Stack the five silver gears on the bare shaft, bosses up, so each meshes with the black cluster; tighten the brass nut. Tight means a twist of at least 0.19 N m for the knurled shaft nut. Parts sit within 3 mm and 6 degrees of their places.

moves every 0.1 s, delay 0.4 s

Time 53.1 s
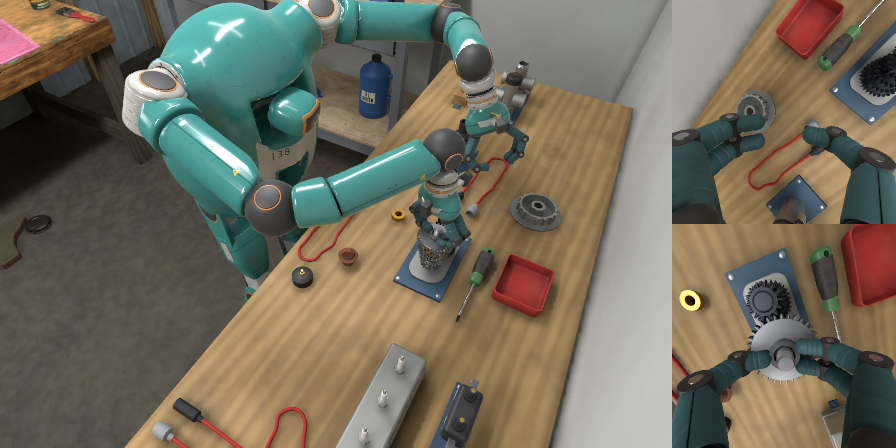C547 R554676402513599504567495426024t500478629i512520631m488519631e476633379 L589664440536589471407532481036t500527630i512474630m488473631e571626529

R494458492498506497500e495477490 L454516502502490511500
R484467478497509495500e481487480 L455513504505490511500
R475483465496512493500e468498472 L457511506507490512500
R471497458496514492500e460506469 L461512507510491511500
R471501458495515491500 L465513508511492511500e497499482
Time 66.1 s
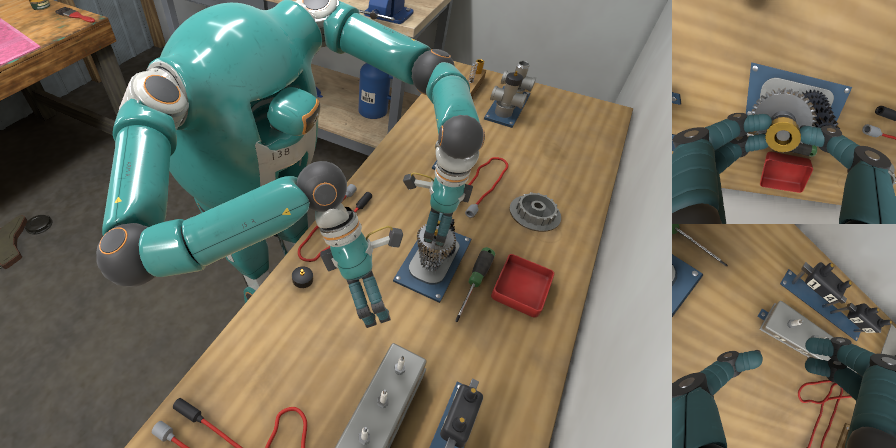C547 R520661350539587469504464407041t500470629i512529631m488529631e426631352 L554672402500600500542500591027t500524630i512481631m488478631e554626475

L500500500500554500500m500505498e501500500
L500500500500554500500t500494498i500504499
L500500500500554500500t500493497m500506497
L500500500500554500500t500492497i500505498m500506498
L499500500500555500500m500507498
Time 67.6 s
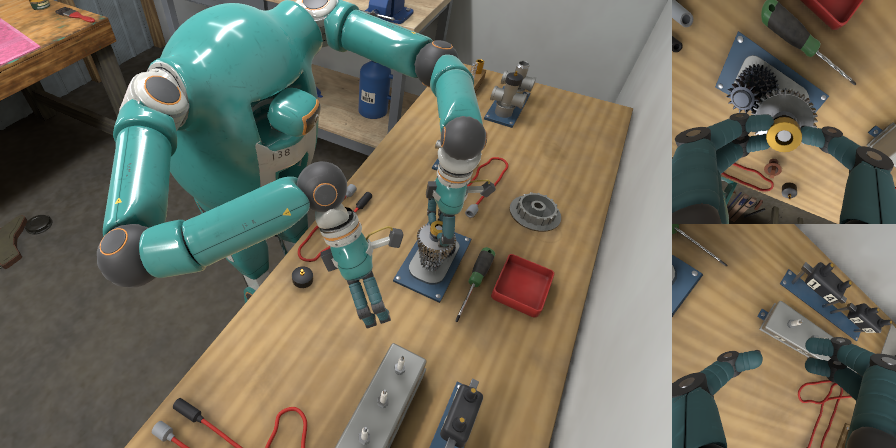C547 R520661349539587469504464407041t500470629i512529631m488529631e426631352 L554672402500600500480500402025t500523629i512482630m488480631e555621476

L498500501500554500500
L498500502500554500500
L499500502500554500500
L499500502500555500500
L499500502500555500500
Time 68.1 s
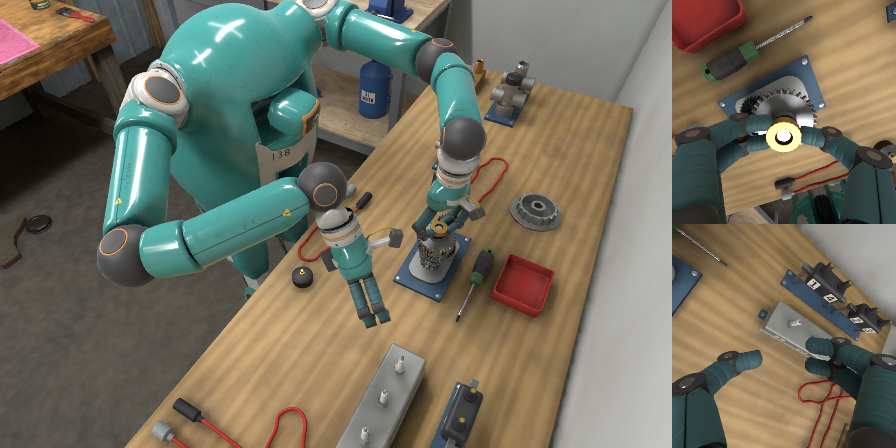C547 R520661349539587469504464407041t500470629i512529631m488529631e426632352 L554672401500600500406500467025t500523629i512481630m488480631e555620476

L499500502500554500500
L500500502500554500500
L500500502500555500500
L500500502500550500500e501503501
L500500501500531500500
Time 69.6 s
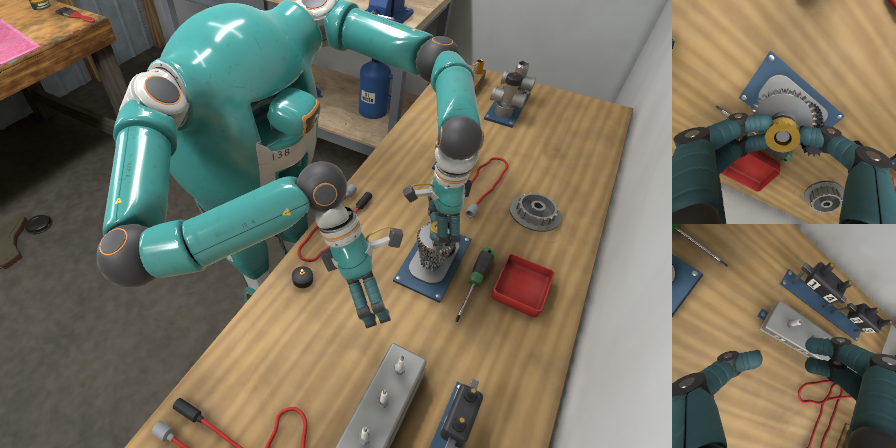C547 R520661349539587469504464407041t500470629i512529631m488529631e426631352 L554672402501600500482500598026t500522630i512480631m488478632e555620476

L500500500500445500500
L500500500500444500500
L500500500500445500500
L500501500500445500500
L500501500500446500500e499505500
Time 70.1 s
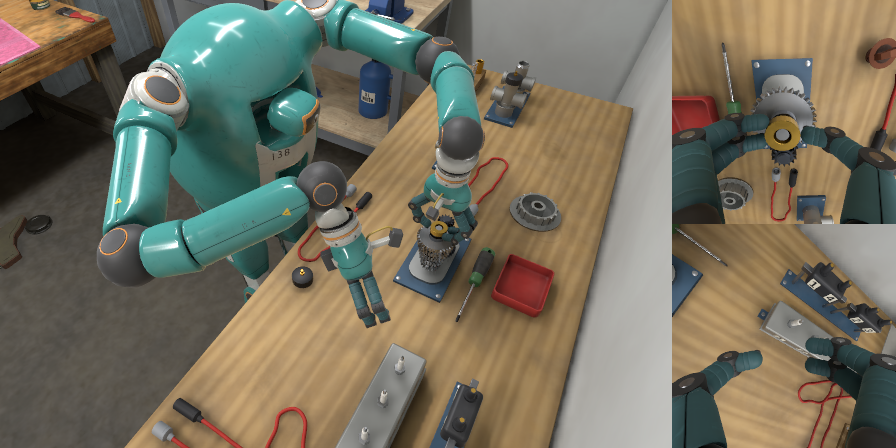C547 R520661350539587469504464407041t500470629i512529631m488529631e426632352 L554672402500600500407500538032t500526630i512477631m488476632e555620476

L500500500500445500500i500499500
L500499500500445500500m500500499
L500500500501445500500t500499500
L500500500501445500500t500499500
L501500500500445499500
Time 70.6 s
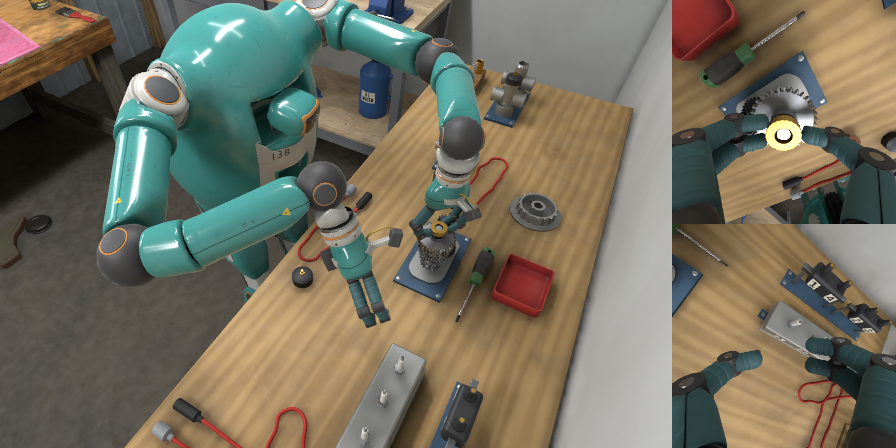C547 R520661350539587468504464407041t500470629i512529631m488529631e426631352 L554672402500600500428500431032t500526630i512477631m488476632e555621476

L501500501500445499500
L500500501500445500500
L500500500500445500500e500506500
L500500500500445500500
L500501501500446500500t500499499
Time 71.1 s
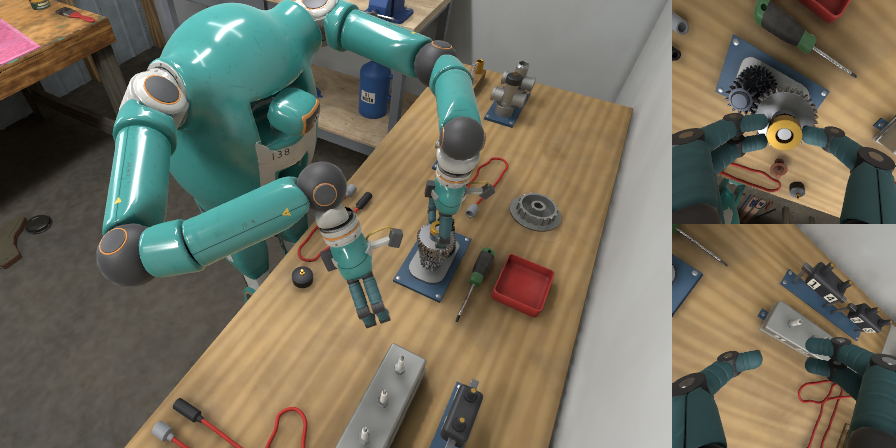C547 R520661349539587469504464407041t500470629i512529631m488529631e426631352 L554672402500600500514500401032t500525630i512477631m488476631e555622476

L500499501500445500500
L499500501500445500500
L499500500500445500500
L499500500500445500500
L499500500500445500500
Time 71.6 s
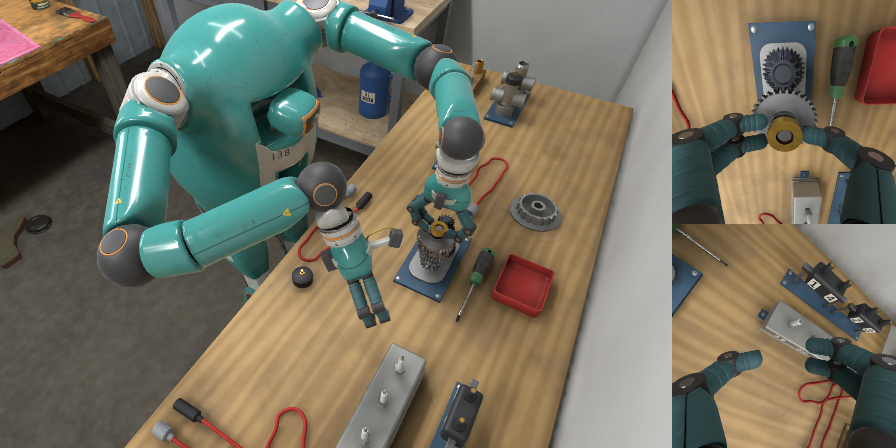C547 R520661349539587469504464407041t500470629i512529631m488529631e426631352 L554672402500600500592500462032t500525630i512477631m488476631e555624476

L500500500500445500500
L500500500500445500500e497506498
L500500500500449500500
L499500499500468500500
hold
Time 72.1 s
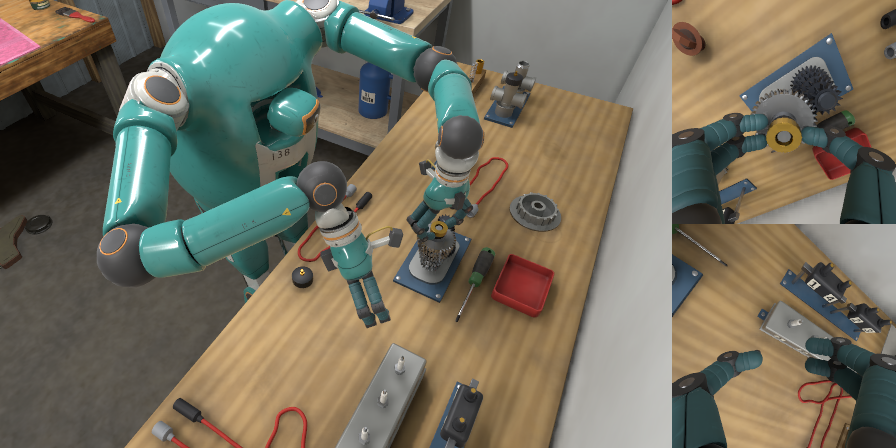C547 R520661350539587469504464407041t500470629i512529631m488529631e426631352 L554672402501600500580500561032t500525629i512477631m488476631e555625476

hold
L501500500500500500500
Lt500496501i500505500m500504500
L500500500500501500500m500505500
L500500500500503500500t500498501i500505500m500505500
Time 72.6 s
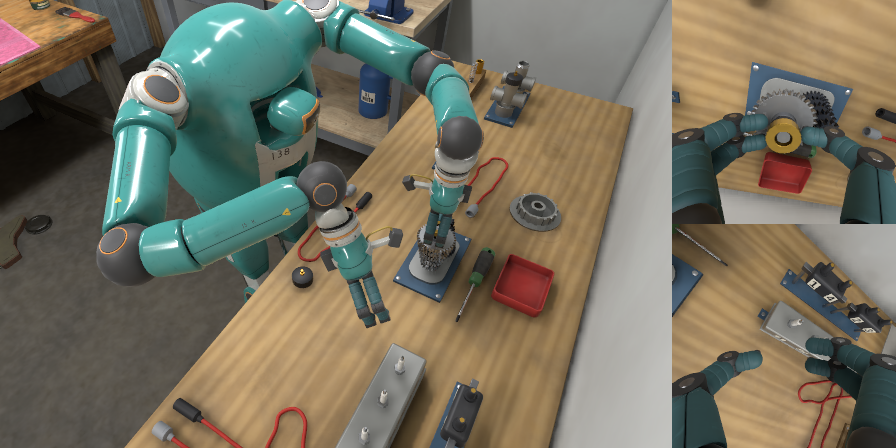C547 R520661350539587469504464407041t500470629i512529631m488529631e426631353 L554672402500600500532500595032t500525629i512477631m488476631e554627475

L500500500500507500500t500501500i500501500m500501500
L500500500500514500500t500498498i500502498m500503498
L500500501500530500500t500494496i500504497m500505497
L500500501500546500500t500492496i500506497m500506497
L500500500500553500500m500506497
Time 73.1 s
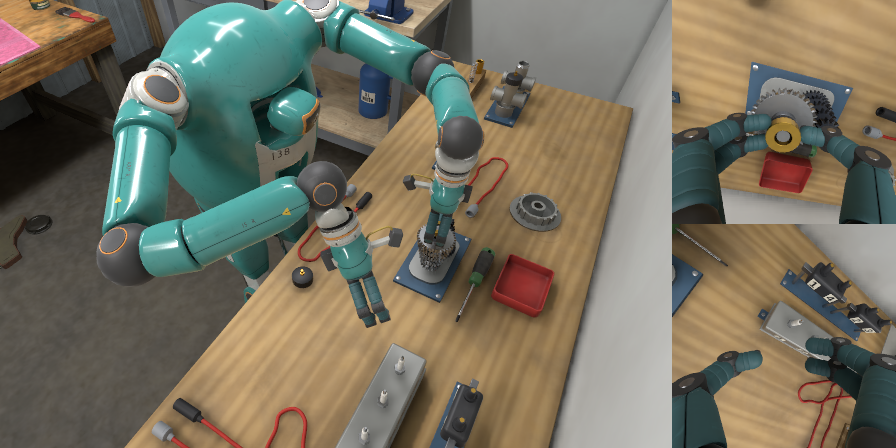C547 R520661350539587469504464407041t500470629i512529631m488529631e426631353 L554672402500600500535500594027t500523630i512480631m488478631e554627475

L500499500500554500500t500492497i500506498m500507497
L500499500500555500500
L500500500500554501500
L500500500500554501500
L499499500500554500500
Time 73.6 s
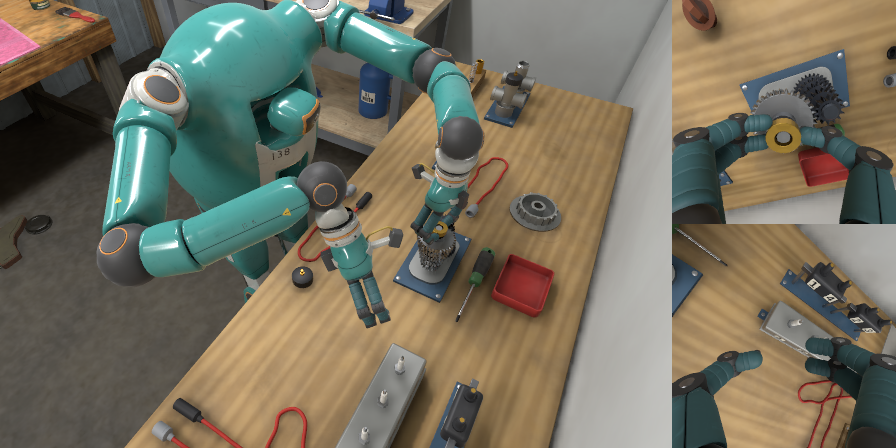C547 R520661350539587469504464407041t500470629i512529631m488529631e426631353 L554673402501600500588500547025t500523629i512481630m488479630e555625476

L499499500500555500500
L499500499500555500500
L499500500499554500500
L498499500499554500500
L498500500500554500500
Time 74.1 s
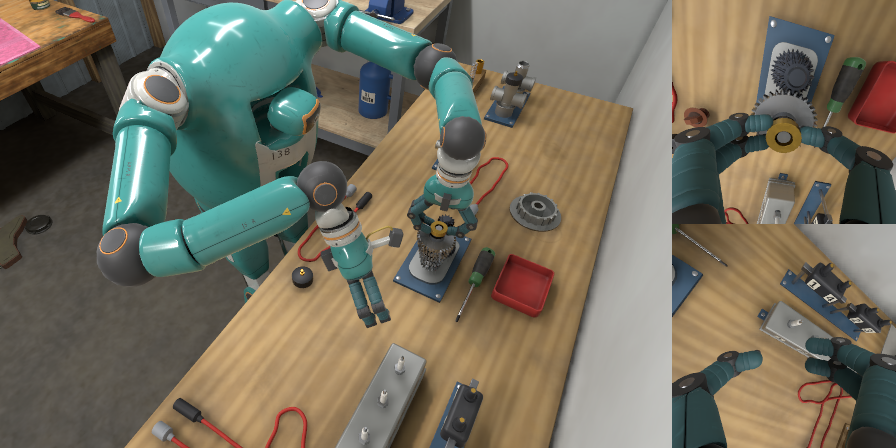C547 R520661349539587469504464407041t500470629i512529631m488529631e426631353 L554673402500600500586500448025t500523629i512482630m488479630e555623476

L498500500500554500500e500501499
L498500500500555500500
L498500501500555500500
L498500501500554500500
L498500501500554500500
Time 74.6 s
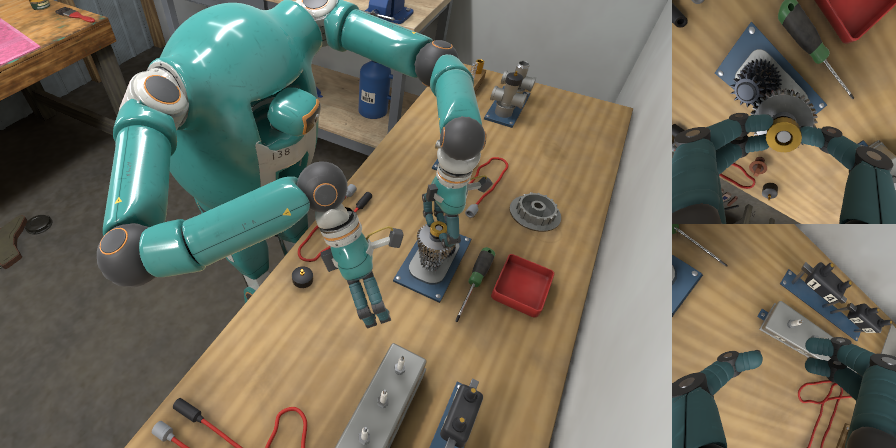C547 R520661349539587469504464407041t500470629i512529631m488529631e426631352 L555673402500600500501500400025t500523629i512481630m488479630e555622476

L498500501500555500500
L498500501500555500500
L499500502500554500500
L499500502500554500500
L499500502500554500500
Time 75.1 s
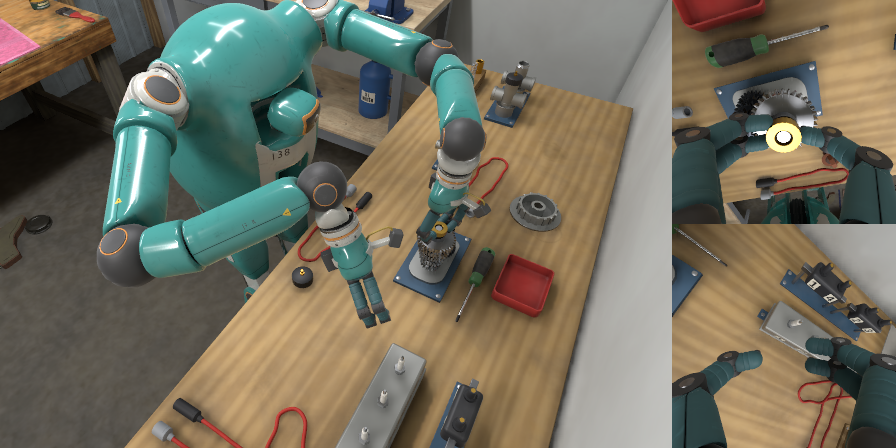C547 R520661349539587469504464407041t500470629i512529631m488529631e426631352 L554673401500600500414500448025t500523629i512481630m488479630e555621476

L499500502500554500500
L499500502500555500500
L500500502500555500500
L500500502500554500500
L500500502500551500500
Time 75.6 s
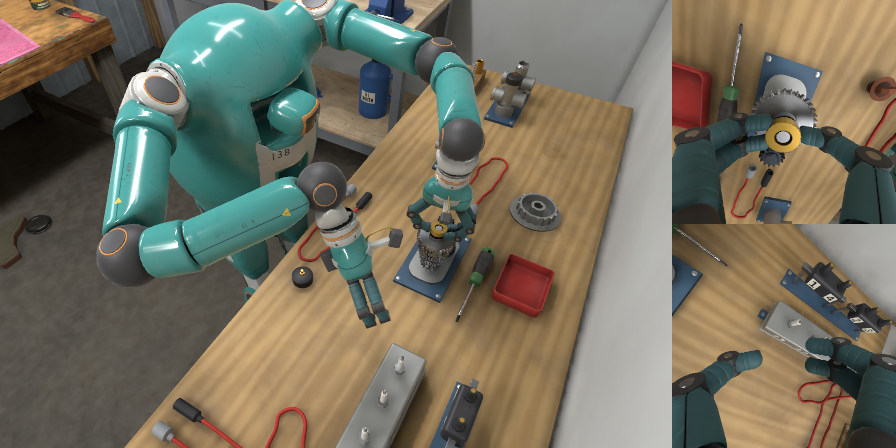C547 R520661349539587469504464407041t500470629i512529631m488529631e426631352 L554673401500600500411500546025t500522629i512481630m488479630e555620476

L500500501500531500500
L500500501500511500500
hold
hold
L500500501500498500500t500495497i500505498m500506498
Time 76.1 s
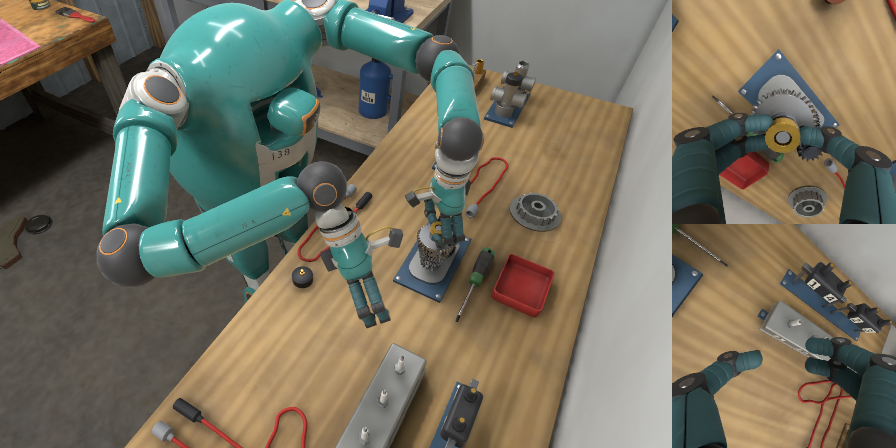C547 R520661349539587469504464407041t500470629i512529631m488529631e426631352 L554673402500600500488500599025t500522629i512481630m488479630e555619476

L500500500500493500500t500498499i500502499m500502499
L500499500500476500500t500501500i500499500m500499500
L500499500500458500500t500502500i500498500m500498500e500504500
L501500500500450500500t500503500i500497500m500498500
L501501500500449500500t500502500i500498500
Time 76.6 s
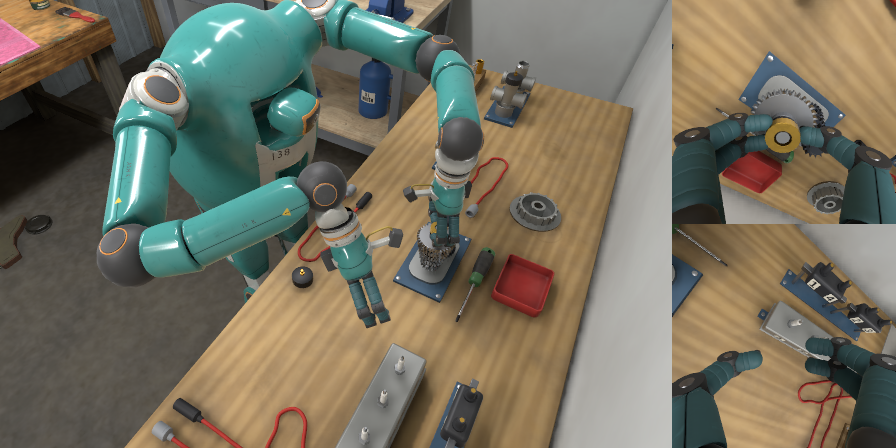C547 R520661349539587469504464407041t500470629i512529631m488529631e426631352 L554673402500600500490500599025t500522629i512481630m488479630e555619476

L500500500500449500500
L500500500500448500500
L500500500500448500500
L500500500501448500500
L500500500501449500500
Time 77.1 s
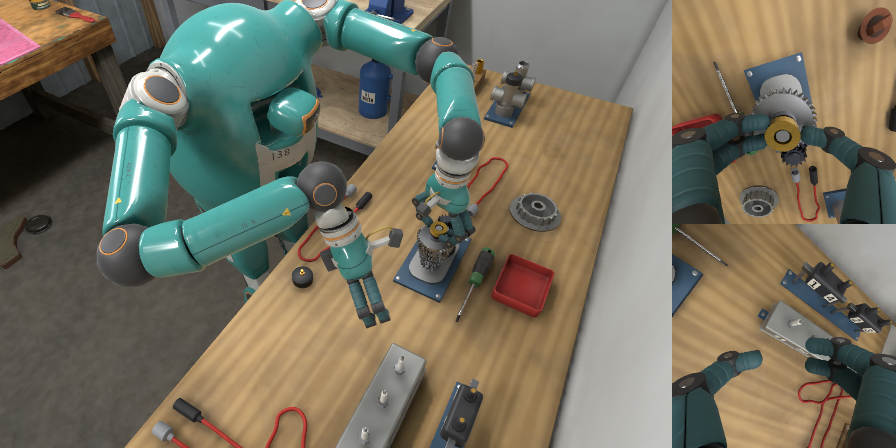C547 R520661350539587469504464407041t500470629i512529631m488529631e426631352 L554673402500600500421500561031t500525629i512478631m488476631e555620476

L500500500500449500500
L500500500500449499500i500499500
L501500500500448499500e499504500
L500500500500449500500
L500500500500449500500
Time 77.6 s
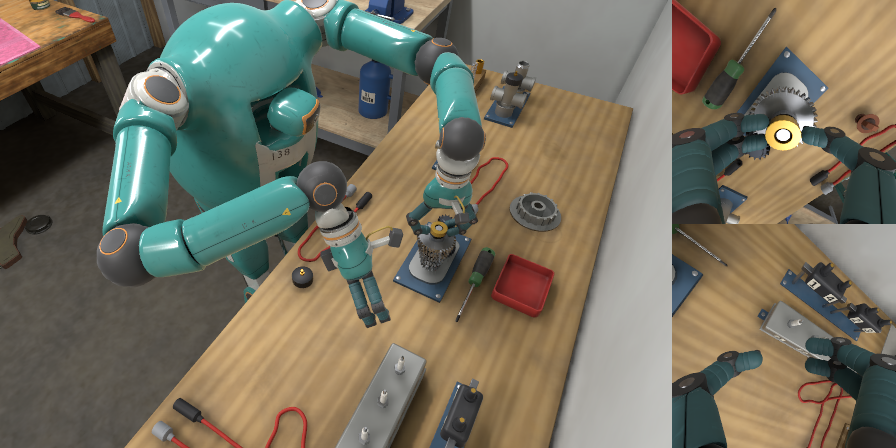C547 R520661350539587469504464407041t500470629i512529631m488529631e426631352 L554673402500600500405500468032t500525629i512477631m488476631e555621476

L500500500500448500500
L500500500500448500500
L501500501500449500500
L500500501500449500500
L500500501500448500500t500499500
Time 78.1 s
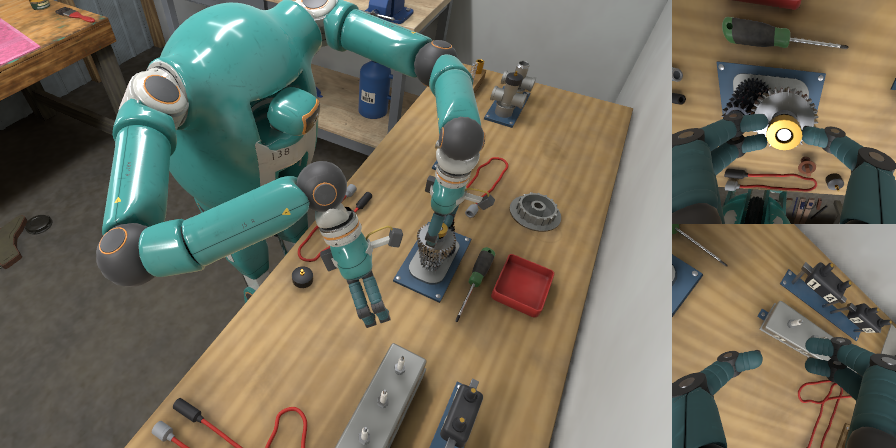C547 R520661350539587469504464407041t500470629i512529631m488529631e426631353 L554673402500600500473500404032t500526629i512477631m488476631e555622476

L500500500500449500500
L500500500501449500500e499506499
L500500501501449500500
L500500501500448500500
L499499500500448500500t500499499
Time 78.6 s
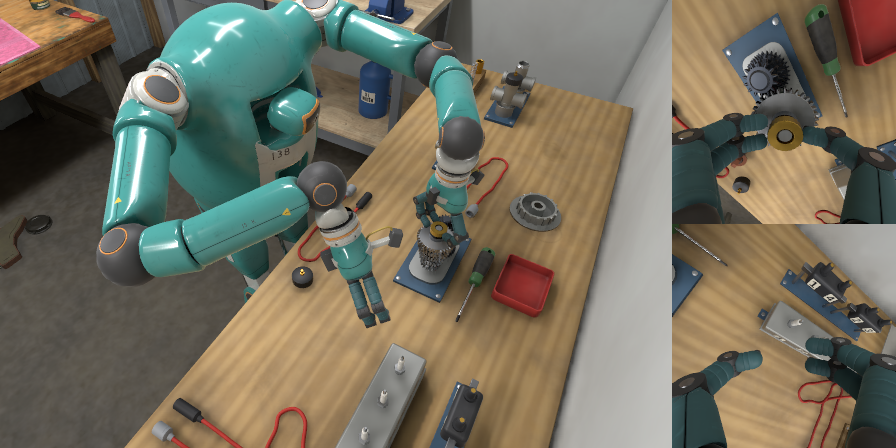C547 R520661350539587469504464407041t500470629i512529631m488529631e426631353 L554673402500600500565499424033t500526630i512477631m488476631e555623476

L499500500500448500500
L499500500500448500500t500499499
L499500500500448500500
L500500500500449500500
L499500500500450500500t500499500
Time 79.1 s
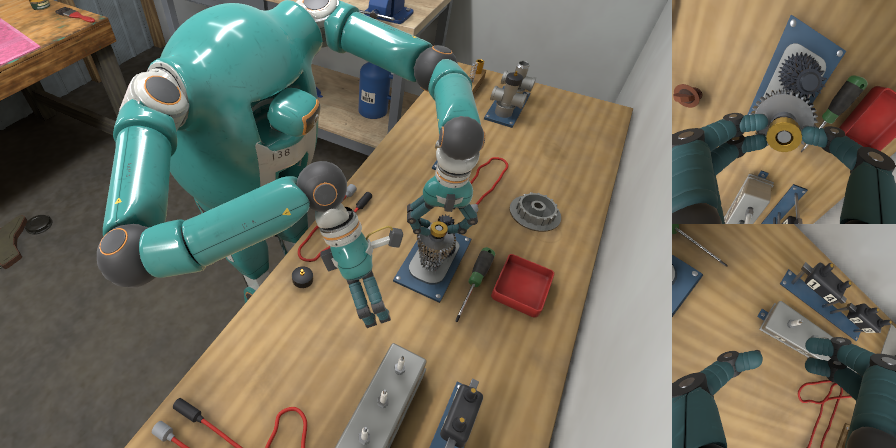C547 R520661350539587468504464407041t500470629i512529631m488529631e426631352 L554673402500600500599500511032t500525629i512476631m488476631e555625476

L499500499500452500500
L500500499500470500500t500500501
L500500500500490500500
L500500500
hold
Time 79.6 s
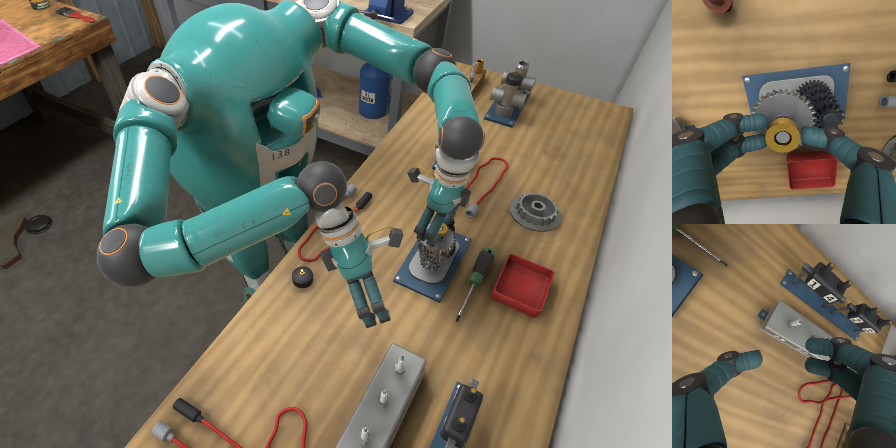C547 R520661350539587469504464407041t500470629i512529631m488529631e426631352 L554673402500600500547500588031t500525629i512476631m488476631e555626476

Lt500496500i500504500m500504500
L500500500500501500500t500495500i500505500m500505500
L500500500500503500500t500501500i500505500m500505500
L500500500500507500500t500501500i500502500m500500499
L500500500500514500500t500498498i500502498m500503498
L500500501500530500500t500493497i500503498m500504498
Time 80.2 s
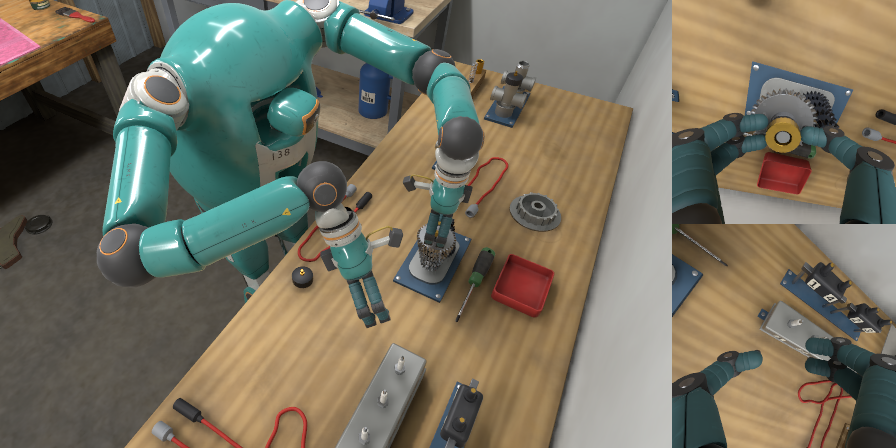C547 R520661350539587469504464407041t500470629i512529631m488529631e426632352 L554673402500600500531500595029t500523630i512478631m488477631e555627476

L501500500500546500500t500492497i500504498m500505498
L501500500500553500500t500495498i500502499
L500500500500554500500t500494497i500503499m500505498e500499500
L500500499500555500500i500504499m500506498
L500500499500555500500i500503499
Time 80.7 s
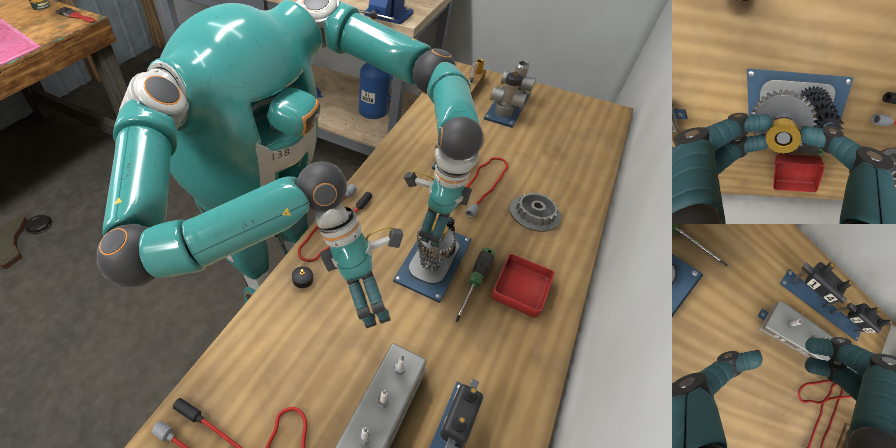C547 R520661350539587469504464407041t500470629i512529631m488529631e426632352 L554673402500600500562500578026t500523629i512481630m488478630e555626476

L499499499500554500500i500503499
L499500499500555500500t500493497i500504499m500506498
L499500499500555500500t500492497
L498499499500555500500m500506498
L498500499500554501500
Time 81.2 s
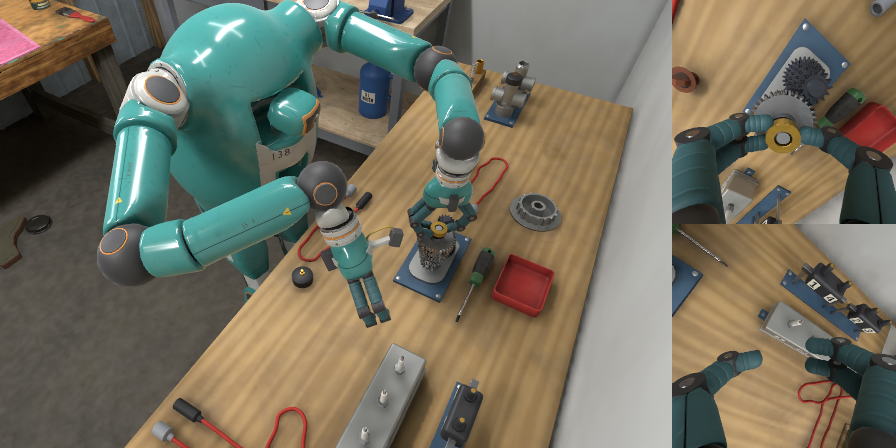C547 R520661350539587469504464407041t500470629i512529631m488529631e426631352 L554673402500600500597500478025t500523629i512482630m488479630e555624476

L498500500500555501500
L497500500500555500500
L497500500500555500500
L497500500500555500500
L497500501500554500500
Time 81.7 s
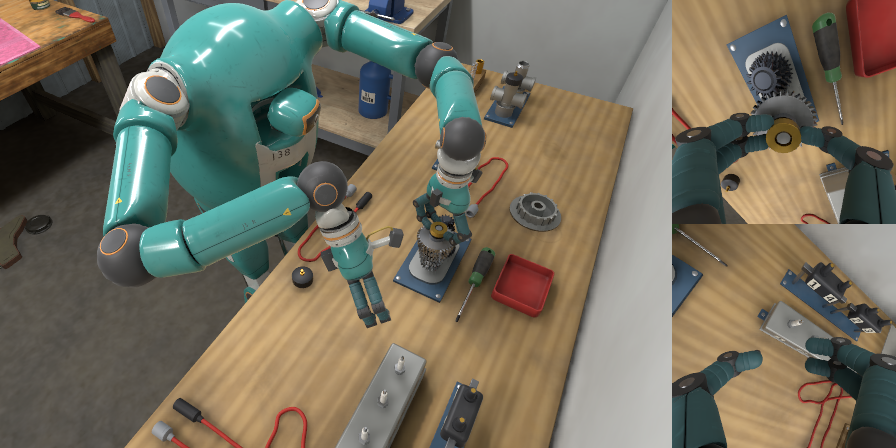C547 R520661349539587469504464407041t500470629i512529631m488529631e426631352 L555673402500600500540500409025t500523629i512482630m488479630e555622476

L497500501500555500500
L497500502500555501500
L498500502500555501500
L498500502500555500500
L498500503500554500500
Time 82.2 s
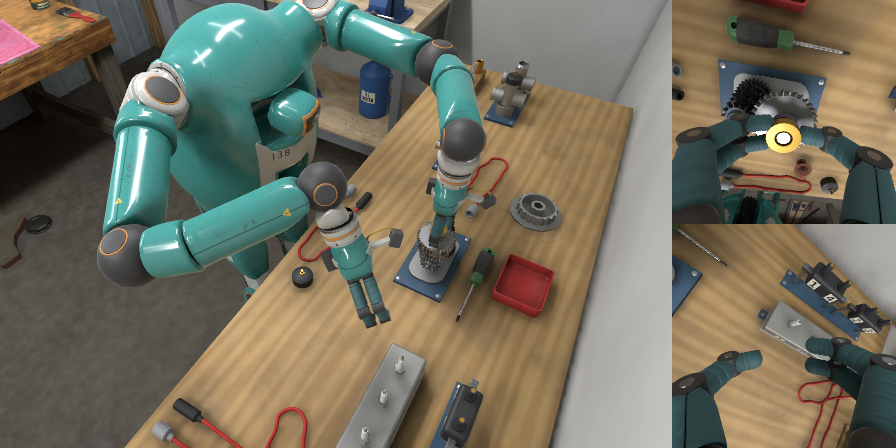C547 R520661349539587469504464407041t500470629i512529631m488529631e426631352 L555673401501600500442500418025t500523629i512482630m488479630e555621476

L499500503500554500500
L499500503500554500500
L500500503500554500500e501503502
L500500503500554500500
L501500502500554501500
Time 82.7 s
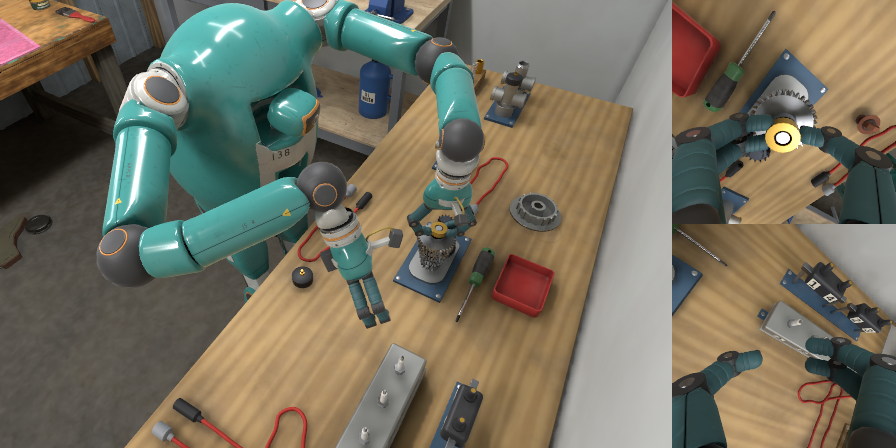C547 R520661349539587469504464407041t500470629i512529631m488529631e426631352 L554673401500600500400500508025t500522629i512481631m488479631e555620476

L501500502500554501500
L501500502500551500500
L501500501500532500500
L501500501500511500500
Lt500494497i500504498
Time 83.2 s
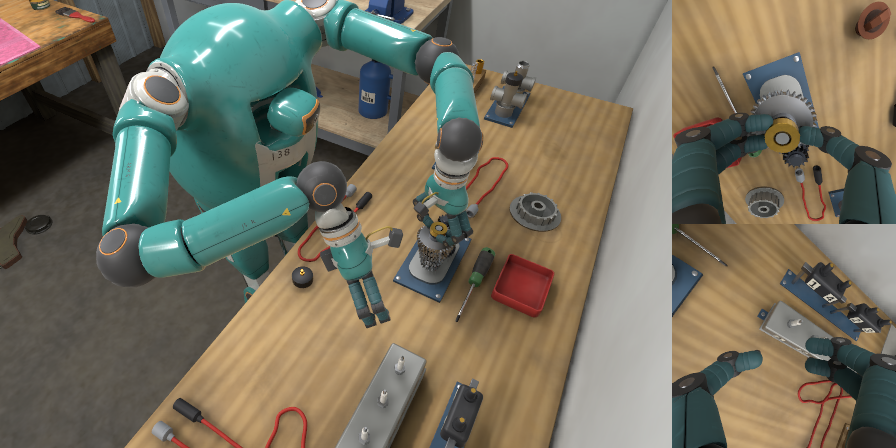C547 R520661350539587469504464407041t500470629i512529631m488529631e426631352 L553673401500600500455500589025t500522629i512481631m488478631e555620476

Lm500507497
Lt500495497m500506498
L501500500500498500500t500498499i500501499m500502499
L501500500500494500500t500501500i500499500m500499500
L501500500500476500500t500502500i500498500m500498500
L501500500500458500500t500503500i500497500m500497500
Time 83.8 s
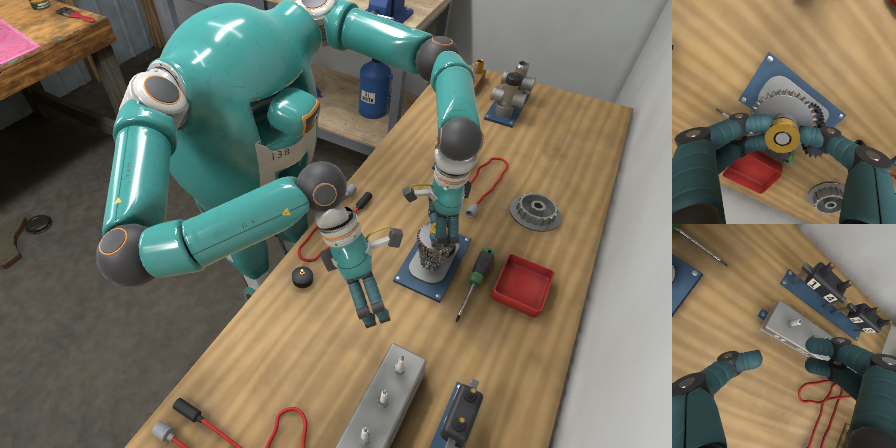C547 R519661349539587469504464407041t500470629i512529631m488529631e426631352 L553673402500600500492500600025t500522629i512481630m488478631e556620476

L501500500501450500500
L500500500501448500500
L499500500500449500500i500499500m500501500
L500500500499449500500m500501500
L500500500500448500500
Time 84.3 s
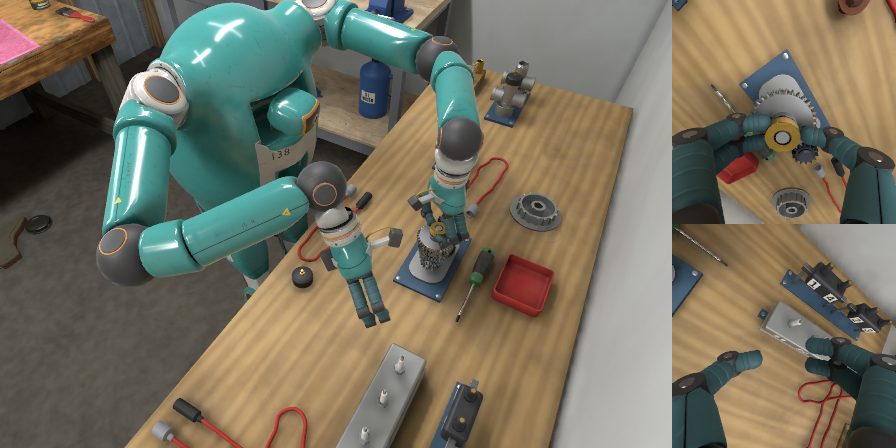C547 R520661350539587469504464407041t500470629i512529631m488529631e426631352 L554673402500600500442500581031t500525630i512478631m488475631e555620476

L500500500500448500500
L500500500500449500500e500505500
L501500500500449500500
L500501500500449500500
L500500500500449500500i500499500
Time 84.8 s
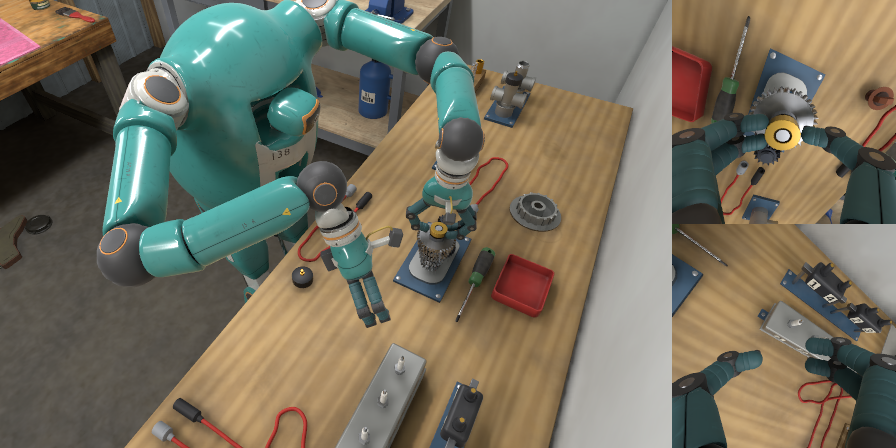C547 R520661350539587469504464407041t500470629i512529631m488529631e426631352 L554673402500600500400500497032t500526630i512477631m488476631e555620476

L500500500500449500500t500499500
L500500500501449500500
L500500500501448500500
L500500500500449500500
L501500501500449499500
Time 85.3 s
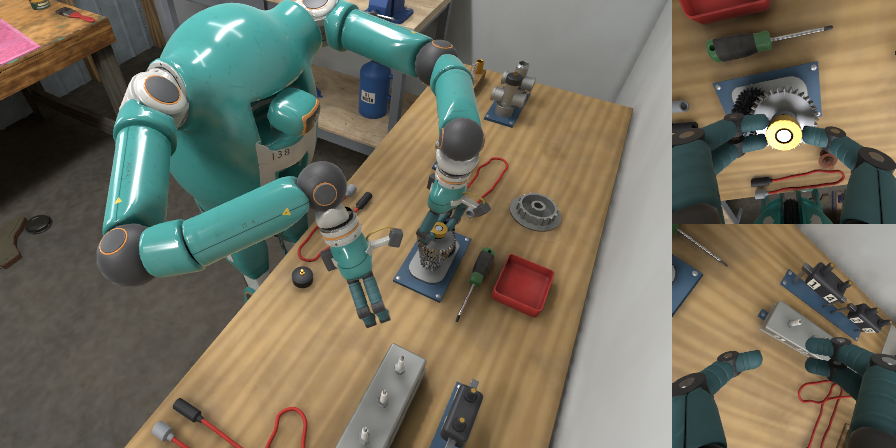C547 R520661350539587469504464407041t500470629i512529631m488529631e426631352 L554673402500600500446500416033t500526630i512477631m488476631e555622476

L501500501500448500500
L500500500500448500500e499505500
L500500501500448500500
L499500501500449500500
L500500501501449500500t500499499
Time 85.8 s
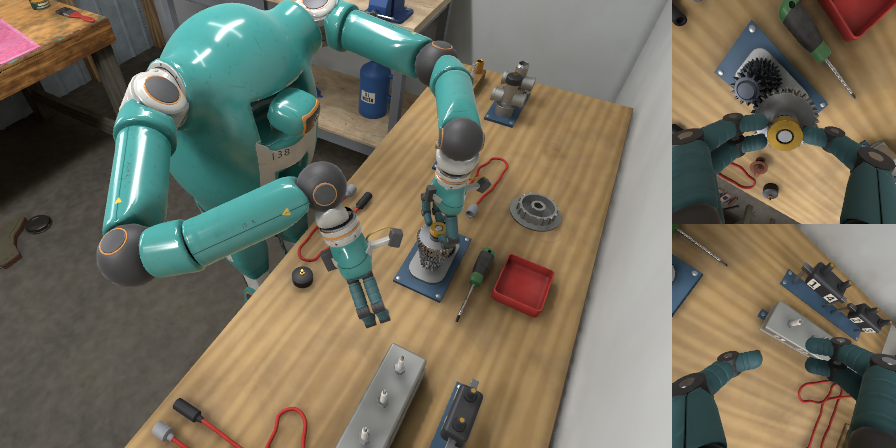C547 R520661349539587469504464407041t500470629i512529631m488529631e426631352 L554673402500600500539500408033t500526630i512476631m488476631e555622476

L500500500501448500500
L500500500500449500500
L499500500500449500500
L499500500500448500500
L499500500500449500500e499506499
